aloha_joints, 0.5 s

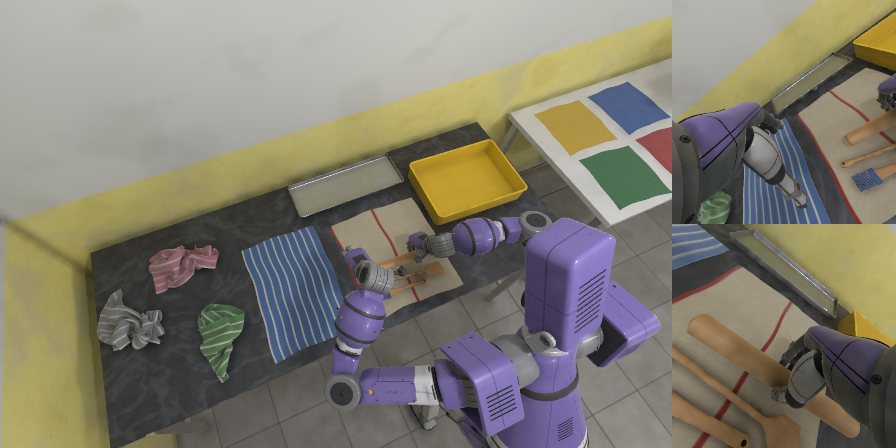R joints 101 16 -90 98 -133 85 -96, 505 44 67, -15 0 -99, 99 -2 -15, 30, tips 16 23 124, 22 68 125, 3 68 125, -12 67 122. L joints 68 66 -15 126 65 -97 38, 461 301 259, 0 0 -100, -100 0 0, 96, tips 15 12 123, 21 -106 124, 4 -106 125, -12 -107 122. Torso joints 429. Base. Camera 98 532 1308, 45 -19 -87, -38 -92 0
[1.188, 1.147, -0.258, 2.193, 1.135, -1.691, 0.669, 1.00, 0.015, 0.012, 0.123, 0.021, -0.106, 0.124, 0.004, -0.106, 0.125, -0.012, -0.107, 0.122, 1.766, 0.276, -1.567, 1.703, -2.318, 1.488, -1.669, 0.31, 0.016, 0.023, 0.124, 0.022, 0.068, 0.125, 0.003, 0.068, 0.125, -0.012, 0.067, 0.122, 0.429, 0.000, 0.000, 0.000]

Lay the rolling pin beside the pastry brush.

[1.187, 1.147, -0.257, 2.193, 1.136, -1.689, 0.670, 1.00, 0.015, 0.012, 0.123, 0.021, -0.106, 0.124, 0.004, -0.106, 0.125, -0.012, -0.107, 0.122, 1.723, 0.096, -1.608, 1.501, -2.379, 1.437, -1.640, 0.16, 0.016, 0.056, 0.111, 0.021, 0.048, 0.118, 0.004, 0.058, 0.122, -0.013, 0.062, 0.120, 0.429, 0.000, 0.000, 0.000]
